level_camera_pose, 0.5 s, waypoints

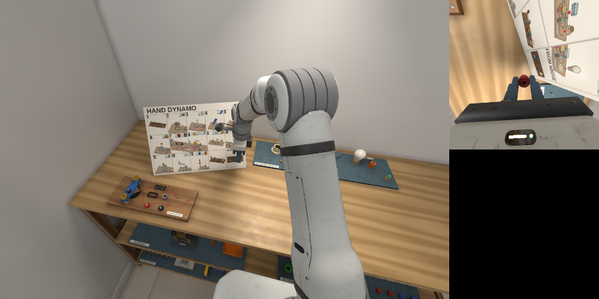R 61 630 585, -1 100 0, 15 0 99, 23. Base. Camera 730, 0 71 71, 100 0 0
R515658396499600500515500599023 B500500500

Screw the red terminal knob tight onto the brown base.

R491657383500600500452500588000
